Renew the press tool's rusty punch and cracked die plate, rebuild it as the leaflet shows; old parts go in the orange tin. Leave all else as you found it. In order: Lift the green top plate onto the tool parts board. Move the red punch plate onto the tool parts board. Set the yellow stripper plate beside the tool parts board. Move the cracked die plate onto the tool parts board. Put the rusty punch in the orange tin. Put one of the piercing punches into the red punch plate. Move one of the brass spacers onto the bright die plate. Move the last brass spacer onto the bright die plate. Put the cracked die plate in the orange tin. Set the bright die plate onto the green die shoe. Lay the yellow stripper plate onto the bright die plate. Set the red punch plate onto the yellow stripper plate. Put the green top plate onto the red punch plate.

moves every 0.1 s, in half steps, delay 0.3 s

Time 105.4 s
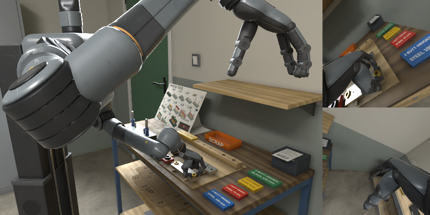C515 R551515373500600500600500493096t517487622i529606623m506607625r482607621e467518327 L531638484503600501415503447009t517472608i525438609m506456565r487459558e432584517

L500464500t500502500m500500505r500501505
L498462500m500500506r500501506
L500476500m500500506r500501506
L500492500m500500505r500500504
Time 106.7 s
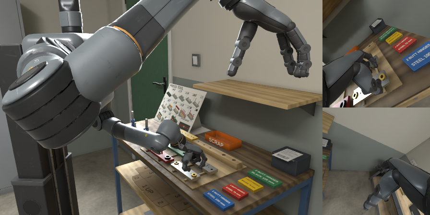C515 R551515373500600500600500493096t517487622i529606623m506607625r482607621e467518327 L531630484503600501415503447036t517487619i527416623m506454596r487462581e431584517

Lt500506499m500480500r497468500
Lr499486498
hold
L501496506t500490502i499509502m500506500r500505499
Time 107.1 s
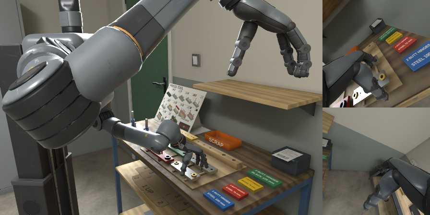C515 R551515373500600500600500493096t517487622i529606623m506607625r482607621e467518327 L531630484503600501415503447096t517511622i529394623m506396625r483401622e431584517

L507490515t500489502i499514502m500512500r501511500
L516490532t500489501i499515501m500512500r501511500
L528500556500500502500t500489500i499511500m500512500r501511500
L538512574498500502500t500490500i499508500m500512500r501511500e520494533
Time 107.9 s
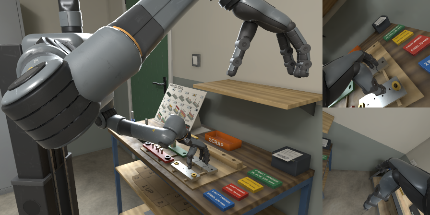C515 R551515373500600500600500493096t517487622i529606623m506607625r482607621e467518327 L539631499501600500415500447064t517494624i527414625m506413625r484413621e435583523

L507504519t500499500i500500499m500501500r500501500
Li500501500m500502500r500501500
hold
hold
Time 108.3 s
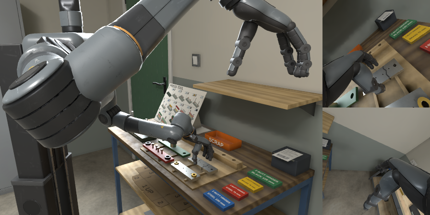C515 R551515373500600500600500493096t517487622i529606623m506607625r482607621e467518327 L544633509500600500415500447062t517492623i527414624m506413625r484414621e438582527

hold
L502510500t500499500i500502500m500502500r500501500
L502518500t500496500i500503500m500501500r500502500
L502520500498498500500t501487499i499508500m500504499
L500518500t500496500i500503500m500504500r500504500
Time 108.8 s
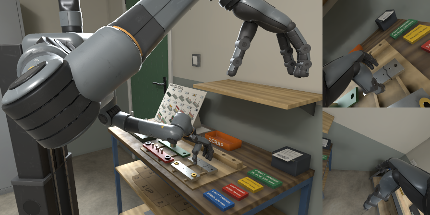C515 R551515373500600500600500493096t517487622i529606623m506607625r482607621e467518327 L544634509500600500415500447059t517491624i527415624m506415625r484415621e438582527

L500512500500500500500t500494500i499507500m500509500r501509500
L500508500t500502500m500512500r501512500
Lm500507500r501510500
Lt500494500m500500499r500501499
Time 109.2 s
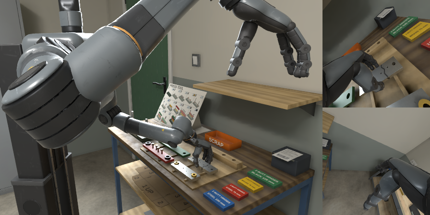C515 R551515373500600500600500493096t517487622i529606623m506607625r482607621e467518327 L544637509500600499415500447048t517485624i526421624m506420625r484419621e438582526

Lt501478497i499507499m500501499r500502499
Lt502466492i499514497m500504498r500503499
L500498502t503466490i499516496m500507498r500503500
L503482506t503466490i498519496m500510498r500504499
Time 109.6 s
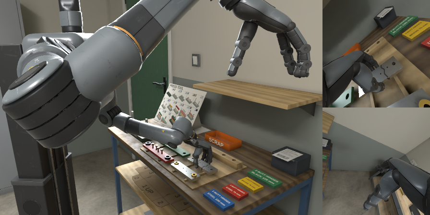C515 R551515373500600500600500493096t517487622i529606623m506607625r482607621e467518327 L544638509500600499415500447044t517485624i526424625m506424624r485425621e438582526

L509464515
L521460537i498520496
L529464560
L539474582e527486538
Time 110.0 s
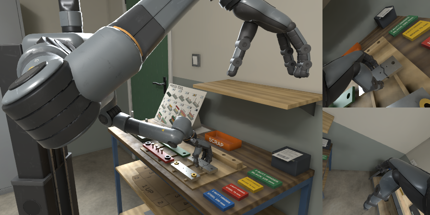C515 R551515374500600500600500493096t517487622i529606623m506607625r482607621e467518327 L545635510500600499415499447042t517482624i526424625m506424625r485424621e438582527

L545482591e532484543
L548488597
L548490597500502500500
L546490595
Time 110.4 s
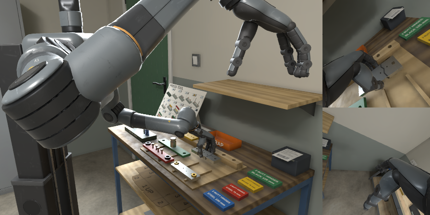C515 R551515373500600500600500493096t517487622i529606623m506607625r482607621e467518327 L553631526500600499415499447042t517482624i526424625m506424625r485424621e444579534

L544490596
L546492595
L546492595e548472528
L546492595e552468527
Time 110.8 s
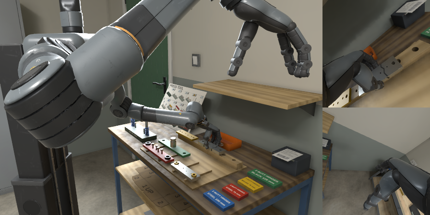C515 R551515374500600500600500493096t517487622i529606623m506607625r482607621e467518327 L563630547500600498415499448042t517482624i526424625m506424625r485424621e452575540

L546492597502502498500
L544492596
L541490592
L534490573
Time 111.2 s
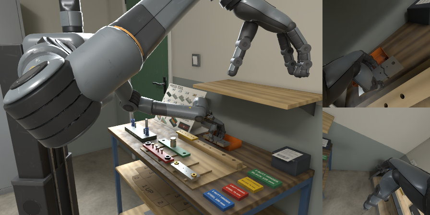C515 R551515374500600500600500493096t517487622i529606623m506607625r482607621e467518327 L574630568500600498414499449042t517482624i526424625m506424625r485424621e464569546

L524490553
L511492526
hold
hold
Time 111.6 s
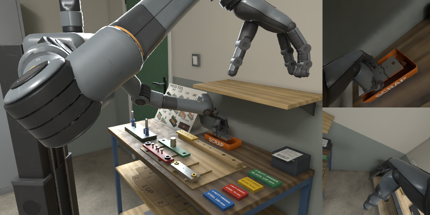C515 R551515374500600500600500493096t517487622i529606623m506607625r482607621e467518327 L582630584500600498414499449042t517482624i526424625m506424625r485424621e476562546

hold
hold
hold
L500492498
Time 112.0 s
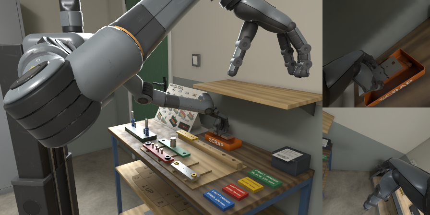C515 R551515374500600500600500493096t517487622i529606623m506607625r482607621e467518327 L582630585501600498414500449042t517482624i526424625m506424625r485424621e477562546

hold
L497490496
hold
hold
hold
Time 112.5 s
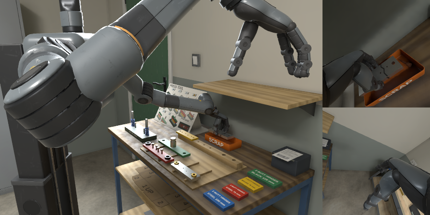C515 R551515374500600500600500493096t517487622i529606623m506607625r482607621e467518327 L582630585501600498414500449042t517482624i526424625m506424625r485424621e477562546

L498508498
L498520498
L497526496
L500524498t503475494i499515497m500508498r500503500
L498516498500498500500t501491499i500505500m500503500r500501500
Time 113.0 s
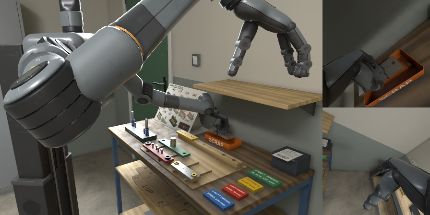C515 R551515374500600500600500493096t517487622i529606623m506607625r482607621e467518327 L582632585500600498414500449042t517482624i526424625m506424625r485424621e478562545

L500502500t500501500i500499500m500499500r500499500
Lt500501500i500499500m500499500r500499500
Lt500501500i500498500m500498500r500497500
Lt500507500i501494500m500494500r499494500
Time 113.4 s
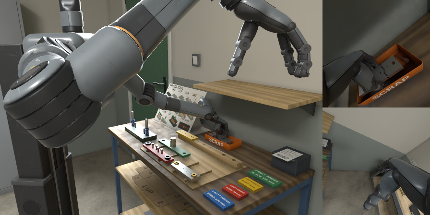C515 R551515374500600500600500493096t517487622i529606623m506607625r482607621e467518327 L582638584501600498414500448043t517483624i526423625m506423625r485424621e480563543

Lt500505500i500497500m500496500r500496500
Lm500498500r500498500
Lm500499500
L498490498t499507500i500496500m500494500r500496500
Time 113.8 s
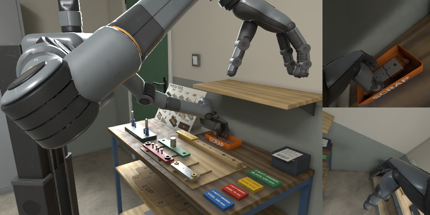C515 R551515373500600500600500493096t517487622i529606623m506607625r482607621e467518327 L582636584501600498414500448049t517485624i527420625m506420625r484420621e480562543

L497472496t499509500m500493500
L492460489t499510500m500495500
L483460473m500499500
L469472451t500501500
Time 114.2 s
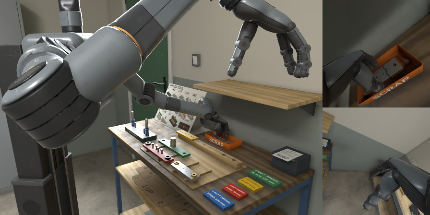C515 R551515373500600500600500493096t517487622i529606623m506607625r482607621e467518327 L582635584501600498414500448053t517487624i527418625m506417625r484417621e478563545

L453488429t501498500
L444500413t501497500e423530502
L441504407
L438506405
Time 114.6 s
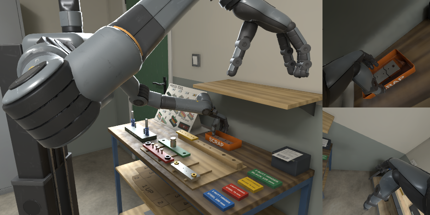C515 R551515373500600500600500493096t517487622i529606623m506607625r482607621e467518327 L577628577501600499415500448063t516495624i527416625m506415625r484415621e466567547

L438506404t500499500
L440506403
L440506405
L438506405
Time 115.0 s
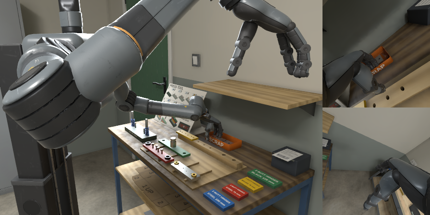C515 R551515373500600500600500493096t517487622i529606623m506607625r482607621e467518327 L563628558501600499415500448061t517492624i527416625m506415625r484415621e450573544

L438506405
L441506407e454510470
L441506407e458508471
L441506407500498502500e459510467
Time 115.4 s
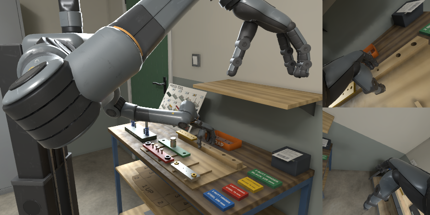C515 R551515373500600500600500493096t517487622i529606623m506607625r482607621e467518327 L550629537501600499415500448060t517492624i527416625m506415625r484415621e438578537

L441504407e461510462
L442504407e463506462
L443504409e465504464
L449504420e470502469
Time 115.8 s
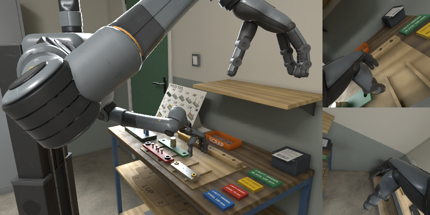C515 R551515373500600500600500493096t517487622i529606623m506607625r482607621e467518327 L537630518500600500415500447060t517492624i527416625m506415625r484415621e428580530

L460504438
L475504462
L489502484
hold
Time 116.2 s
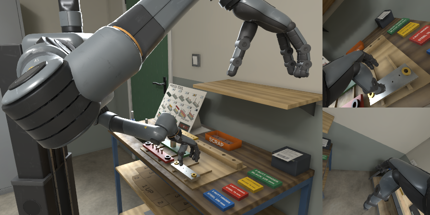C515 R551515373500600500600500493096t517487622i529606623m506607625r482607621e467518327 L525630499500600500415500447060t517492624i527416625m506415625r484415621e422580523

hold
hold
hold
hold
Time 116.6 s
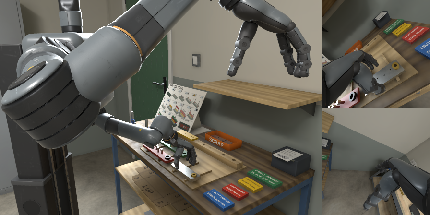C515 R551515373500600500600500493096t517487622i529606623m506607625r482607621e467518327 L523631496500600500415500447060t517492624i527416625m506415625r484415621e421580522

L500502502
L500504502
hold
hold
hold
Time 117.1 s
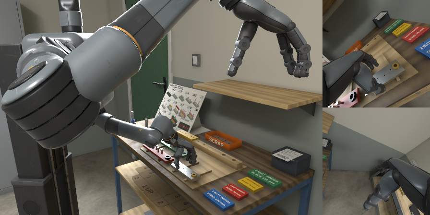C515 R551515373500600500600500493096t517487622i529606623m506607625r482607621e467518327 L523631496500600500415500447060t517492624i527416625m506415625r484415621e421580523

L500512500t500497500m500501500r500502500
L502524500t500487499i500506499m500504499
L502528500t500497500i500501500m500501500
L500526500t501488499i499507500m500505500r501506500
L498518500t500500501i500502500m500502500r500502500
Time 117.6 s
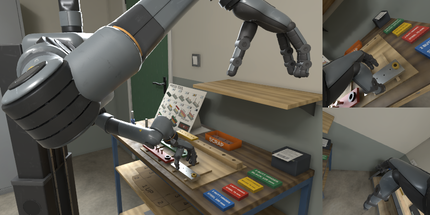C515 R551515373500600500600500493096t517487622i529606623m506607625r482607621e467518327 L523633496500600500415500447059t517491624i527416625m506415625r484416621e421580522

Lt500502500i499508500m500507500r501507500
L500502500i500501500m500511500
Lt500488498i499507499m500503499r501506500
Lt502474495i499512498m500503499
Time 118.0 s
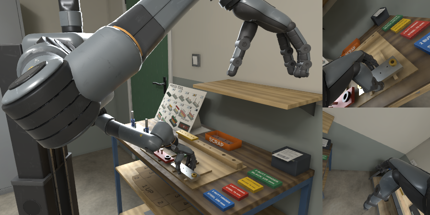C515 R551515373500600500600500493096t517487622i529606623m506607625r482607621e467518327 L523638496500600500415500447047t517484624i526421625m506419624r484420621e421580522

Lt503465491i499517496m500505498
L500496502t503468491m500507498r500506499
L499480506t503467491i498519496m500510498
L495462517
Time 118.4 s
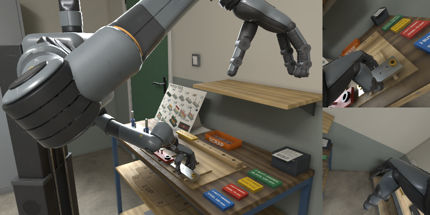C515 R551515373500600500600500493096t517487622i529606623m506607625r482607621e467518327 L523638496500600500415500447043t517483623i526424625m506423624r485424621e421580522

L483452542500500498500
L467448567e457470542
L458454583e446460552
L456460591e442452549
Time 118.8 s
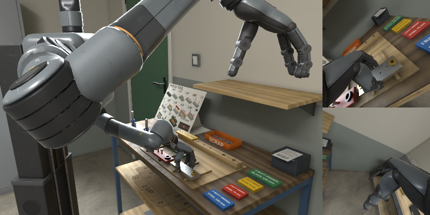C515 R551515373500600500600500493096t517487622i529606623m506607625r482607621e467518327 L523634499500600500415500447042t517483624i526424625m506424624r485424621e418579524

L454466594e441446545
L456466591e442442541
L455468589e446436536
L453468590e447430532
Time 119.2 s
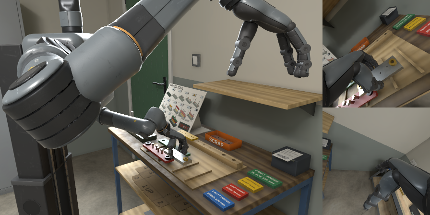C515 R551515374500600500600500493096t517487622i529606623m506607625r482607621e467518327 L514625517500600500415500447042t517483624i526424625m506424624r485424621e406568535

L454468592
L454466592
L454466592
L453468590
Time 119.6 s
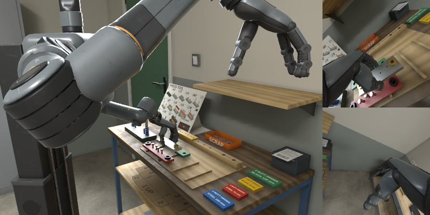C515 R551515374500600500600500493096t517487622i529606623m506607625r482607621e467518327 L504619537501600500415500447042t517483624i526424625m506424624r485424621e394554542

L455468589e471424518
L455466589e472440501
L456466591500500500500e468480467
L454468592e472512448
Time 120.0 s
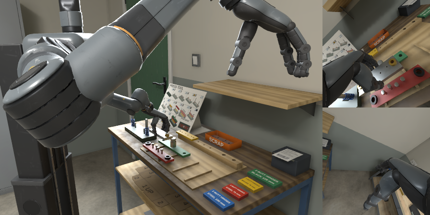C515 R551515374500600500600500493096t517487622i529606623m506607625r482607621e467518327 L494613557501600500415501447042t517483624i526424625m506424624r485424621e385538546

L454470592e482518458
L454470592e492510477
L456472591e497502492
L454474594502500502500e501496504
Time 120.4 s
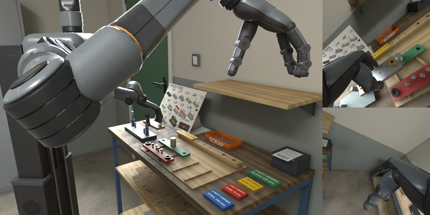C515 R551515374500600500600500493096t517487622i529606623m506607625r482607621e467518327 L484607577501600499415500447042t517483624i526424625m506424624r485424621e380537538

L454476594e507506507
L454474594e513524504
L456474591e521540502
L457476589e530546507
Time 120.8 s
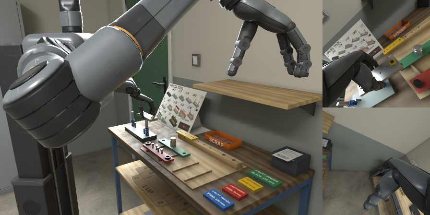C515 R551515374500600500600500493096t517487622i529606623m506607625r482607621e467518327 L474602598500600500415500448042t517483624i526424625m506424624r485424621e380537538

L465484573e530540509
L473496556e530536509
L483524531e534548496
L492556512e532550488
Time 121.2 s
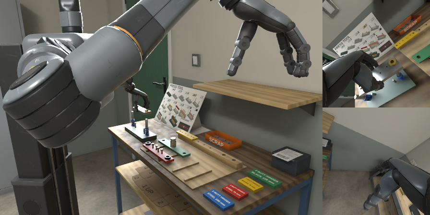C515 R551515374500600500600500493096t517487622i529606623m506607625r482607621e467518327 L465599617501600500415500448042t517483624i526424625m506424624r485424621e386546539

L498580502
L498588502
L498574500
L498552498502500500500
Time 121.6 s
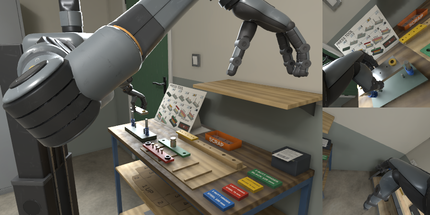C515 R551515374500600500600500493096t517487622i529606623m506607625r482607621e467518327 L461608624501600499415500447042t517483624i526424625m506424624r485424621e393556538

L500520498
hold
hold
L500492498
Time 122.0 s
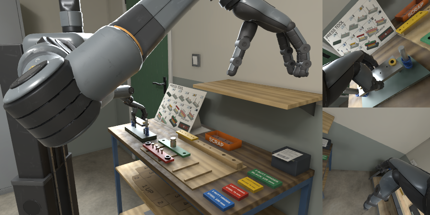C515 R551515374500600500600500493096t517487622i529606623m506607625r482607621e467518327 L461624624501600500415501447042t517483624i526424625m506424624r485424621e396560538

hold
L500496498
L497496496500502500500
hold
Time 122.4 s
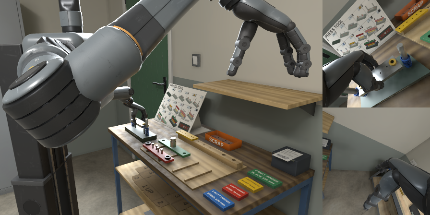C515 R551515374500600500600500493096t517487622i529606623m506607625r482607621e467518327 L461624624501600500415501447042t517483624i526424625m506424624r485424621e396560538

hold
L500496498
L500502498
L500506498
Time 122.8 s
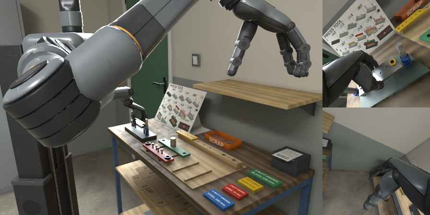C515 R551515374500600500600500493096t517487622i529606623m506607625r482607621e467518327 L461624624501600500414501448042t517483624i526424625m506424624r485424621e396560538

L500506498
L500504498
L500502498
L500504498
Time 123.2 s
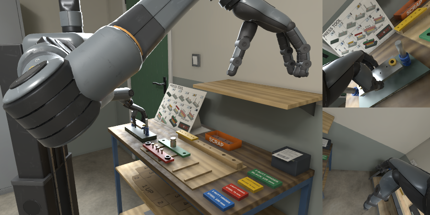C515 R551515374500600500600500493096t517487622i529606623m506607625r482607621e467518327 L461627624501600500414501448042t517483624i526424625m506424624r485424621e397560537

L500504498
L500504500
L500504500
L500504498
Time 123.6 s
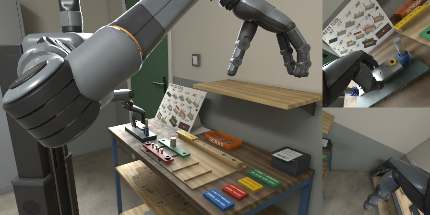C515 R551515374500600500600500493096t517487622i529606623m506607625r482607621e467518327 L461629624501600500415501448042t517483624i526424625m506424624r485424621e397561537

L500506498
L500506498
L500504498
L500504498
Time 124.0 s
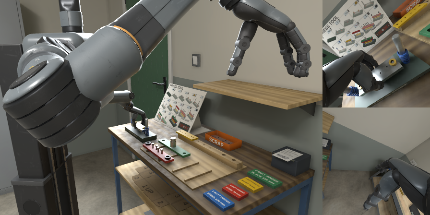C515 R551515374500600500600500493096t517487622i529606623m506607625r482607621e467518327 L461632624501600500414501448042t517483624i526424625m506424624r485424621e398562538

L500504498
L500504498
hold
hold
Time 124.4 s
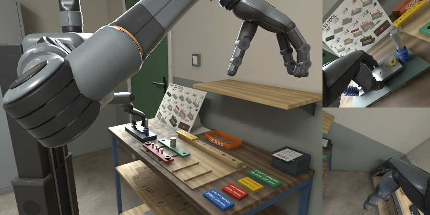C515 R551515374500600500600500493096t517487622i529606623m506607625r482607621e467518327 L461634624501600500415501448042t517483624i526424625m506424624r485424621e399562538

hold
Lm500508498r500507498
hold
L498492498
hold
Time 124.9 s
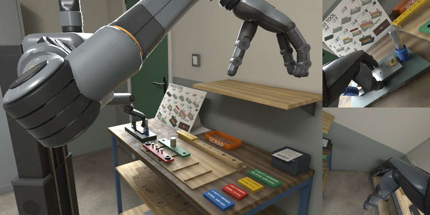C515 R551515374500600500600500493096t517487622i529606623m506607625r482607621e467518327 L461635624501600500415501448042t517483624i526424625m506424624r485424621e400563538

L500492498
L500492498
hold
L500498498t502474494i499514497m500506499r500504499
Lt500491499i500505500m500502500r500501500
L500498498t500501500i500499500m500499500r500499500
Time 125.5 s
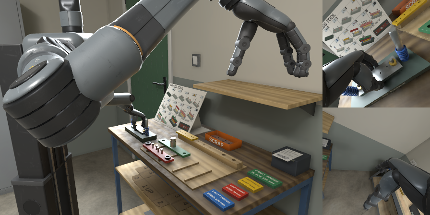C515 R551515374500600500600500493096t517487622i529606623m506607625r482607621e467518327 L461635624501600500414501448042t517483624i526424625m506424624r485425621e399562538

L500496498t500501500i500499500m500499500r500499500
L500492498
L502476498
L507458495t500503500i500496500m500496500r500496500
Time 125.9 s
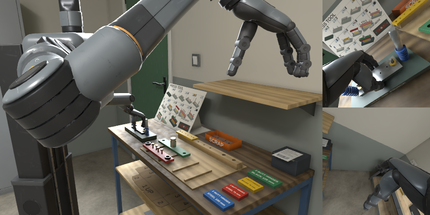C515 R551515374500600500600500493096t517487622i529606623m506607625r482607621e467518327 L461635624501600500415501448045t517485624i526423625m506423625r485423621e400563538

L524436486t500509500i501491500m500491500r499491500
L545420478t500508500i501493500m500493500r499492500
L554414474t500505500
L556418474t500501500r500499500
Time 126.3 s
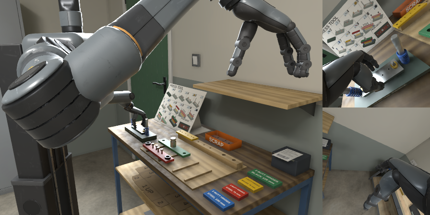C515 R551515374500600500600500493096t517487622i529606623m506607625r482607621e467518327 L463628623501600500415501448049t517486624i526421625m506421625r485421621e397561537

L557432476
L559454475t500499500
L570486469
L584512460
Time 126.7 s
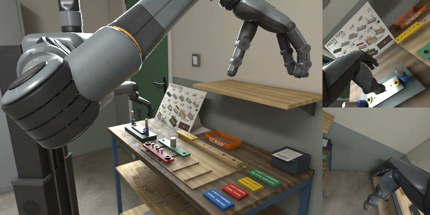C515 R551515373500600500600500493096t517487622i529606623m506607625r482607621e467518327 L474610617501600501415501448061t517492624i527415625m506415625r484415621e396559538

L592530457
L592540457
L590544459
L588542460
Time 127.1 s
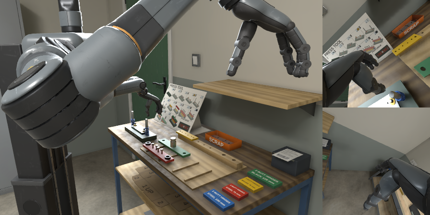C515 R551515373500600500600500493096t517487622i529606623m506607625r482607621e467518327 L490608610501600500415500448060t517492624i527415625m506415625r484415621e404564540

L588542458500498500500
L590542457
L590540457
L586540460
